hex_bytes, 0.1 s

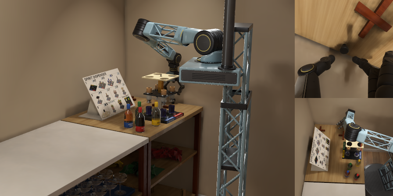R 195 739 3140, 2 97 26, -100 0 10, 52, tips 0 -39 176, 30 121 160, 0 36 178, -30 118 163. Base. Camera 827, 0 24 97, 100 -1 0

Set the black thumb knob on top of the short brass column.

7FB804806800800800A86800800800800800800800800800800800800800800800
